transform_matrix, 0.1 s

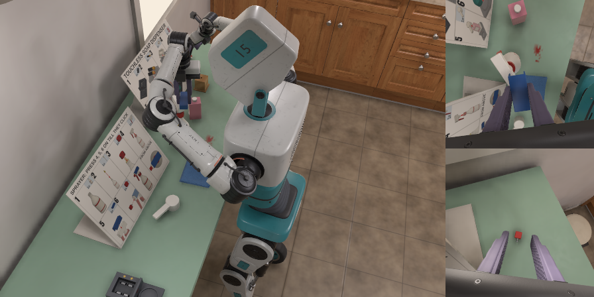R 598 -652 64, 45 -20 -87, -40 -91 0, 44. L 383 -101 286, -3 1 -100, -93 -36 3, 30. Base. Camera -166 994 1457, 22 -61 -76, -93 -37 3
right matrix: 0.797 -0.404 0.448 0.598 -0.352 -0.915 -0.198 -0.652 0.490 0.000 -0.872 0.064; gripper: 0.044
left matrix: 0.364 -0.931 -0.032 0.383 -0.931 -0.364 0.013 -0.101 -0.024 0.025 -0.999 0.286; gripper: 0.030
base: 0.000 0.000 0.000

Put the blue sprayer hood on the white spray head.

right matrix: 0.797 -0.404 0.449 0.598 -0.352 -0.915 -0.198 -0.652 0.490 0.000 -0.871 0.064
left matrix: 0.585 -0.810 -0.035 0.391 -0.810 -0.586 0.023 -0.099 -0.039 0.014 -0.999 0.284; gripper: 0.000
